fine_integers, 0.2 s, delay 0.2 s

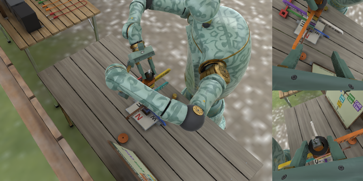R 399 191 1051, -36 65 -67, 87 49 -1, 45. L 461 318 1077, -30 -30 -90, -82 57 8, 68. Base. Camera 457 874 1871, 0 -58 -81, -100 1 -1
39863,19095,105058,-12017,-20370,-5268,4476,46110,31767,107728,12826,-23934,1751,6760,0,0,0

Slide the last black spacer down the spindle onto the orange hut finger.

39832,19043,104261,-12025,-20388,-5264,6776,46097,31769,107738,12825,-23935,1753,6760,5,-9,0
